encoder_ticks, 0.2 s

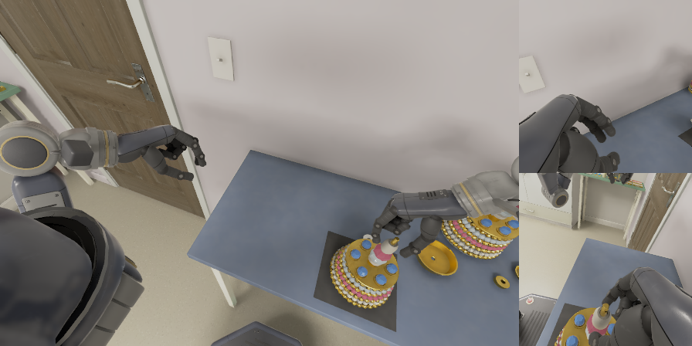R joints 59 90 -92 97 131 -75 -41, 369 -147 193, -40 7 -91, 17 98 0, 22, tips 15 21 124, 15 73 125, 7 44 73, -10 41 64, -22 40 58. L joints 88 37 -34 127 93 -100 10, 342 262 283, 17 -54 -82, -94 17 -30, 19, tips 15 -30 124, 24 -64 125, 6 -64 125, -10 -40 66, -21 -40 59. Torso joints 589. Base. Camera 105 28 627, 60 23 -76, 36 -93 0
2716,3070,996,3147,3543,1198,1584,22,15,21,124,15,73,125,7,44,73,-10,41,64,-22,40,58,3049,2472,1663,3494,3104,906,2158,19,15,-30,124,24,-64,125,6,-64,125,-10,-40,66,-21,-40,59,589,0,0,2048

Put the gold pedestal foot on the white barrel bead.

2715,3070,996,3147,3543,1198,1584,22,15,21,124,15,73,125,7,44,74,-10,41,66,-21,39,59,3049,2472,1663,3494,3104,906,2158,19,15,-30,124,24,-64,125,6,-64,125,-10,-40,66,-21,-40,58,589,0,0,2048
